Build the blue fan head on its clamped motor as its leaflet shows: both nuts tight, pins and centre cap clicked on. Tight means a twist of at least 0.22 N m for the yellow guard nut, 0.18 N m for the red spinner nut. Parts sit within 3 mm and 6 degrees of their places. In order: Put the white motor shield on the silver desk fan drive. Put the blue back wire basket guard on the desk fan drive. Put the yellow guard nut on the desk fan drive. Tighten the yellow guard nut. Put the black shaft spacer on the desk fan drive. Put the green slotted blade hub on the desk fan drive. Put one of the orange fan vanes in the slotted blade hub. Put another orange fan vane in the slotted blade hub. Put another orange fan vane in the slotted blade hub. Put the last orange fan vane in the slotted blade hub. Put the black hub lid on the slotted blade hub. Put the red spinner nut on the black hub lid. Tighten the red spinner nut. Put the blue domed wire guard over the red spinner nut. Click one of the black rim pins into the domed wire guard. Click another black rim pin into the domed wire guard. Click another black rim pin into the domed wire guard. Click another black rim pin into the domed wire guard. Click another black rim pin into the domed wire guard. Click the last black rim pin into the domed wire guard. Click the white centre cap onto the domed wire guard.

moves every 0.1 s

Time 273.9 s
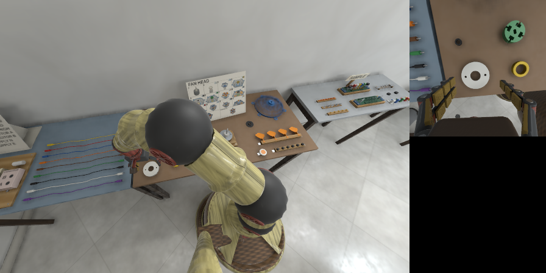C559 R426686318500600500599500515110e496546284

R502515499e497520502
R501514499e497520502
R502514499e497520502
R501510499e499518501
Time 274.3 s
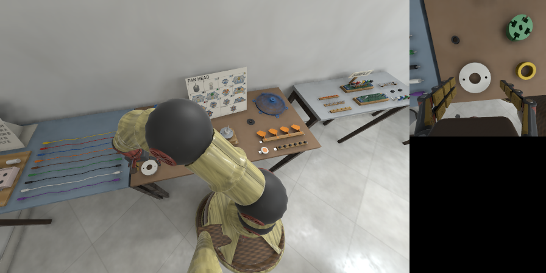C559 R426686318500600500599500515110e496546284

R501504500e499512501
hold
hold
hold
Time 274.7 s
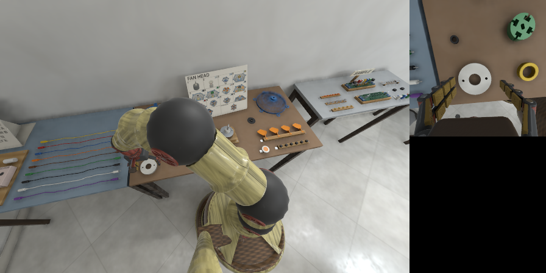C559 R426684318500600500599500515110e497545283

hold
hold
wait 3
R498500500
R495502501
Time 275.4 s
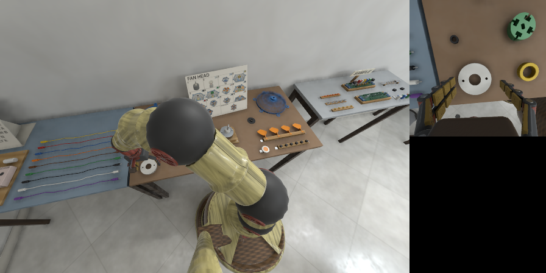C559 R426685318500600500599500515110e497545284

R495507501499500500500
R497511501
R500512500
R500509500
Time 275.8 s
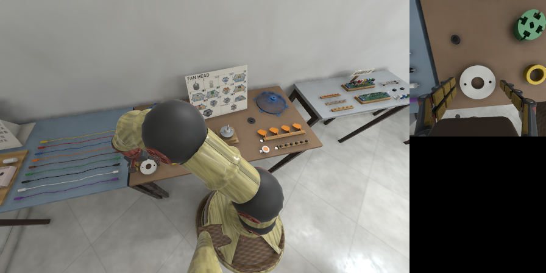C559 R424689319500600499599500515110e494548285

R502506499
R501504499
hold
hold
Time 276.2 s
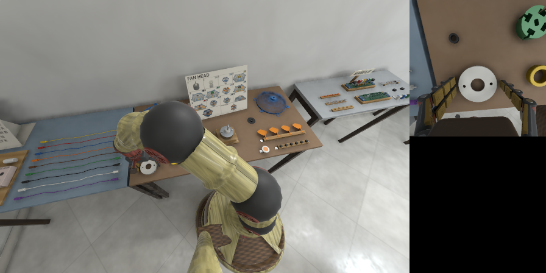C559 R424691319500600499599500515110e492549286

hold
R502498499500500500460
R502498499500500500460
R501498500500500500460
hold
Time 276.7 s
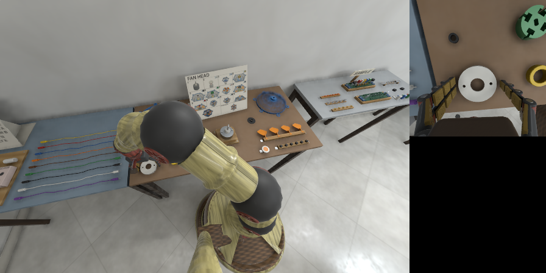C559 R424691319500600499599500515110e493549286

hold
R501499499501500500460
R501498499501500500460
R501498499500500500490
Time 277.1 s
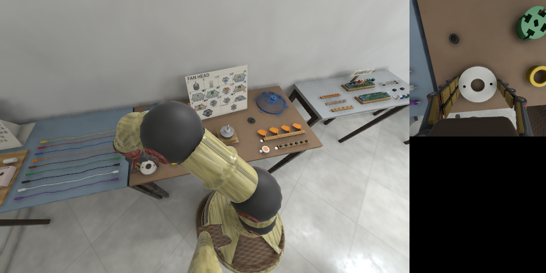C559 R424691319500600500599500515093e493549286

R501499499500500501490
R501499499500500501490
hold
hold
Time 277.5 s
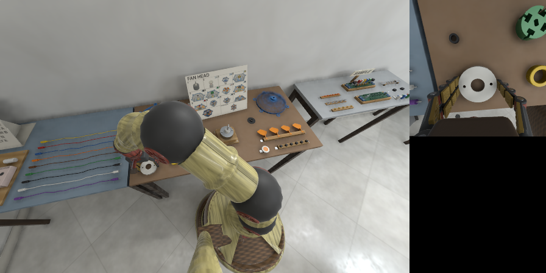C559 R424691319500600500599500515092e493549286

hold
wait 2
R501493499
R503485500
R509476504
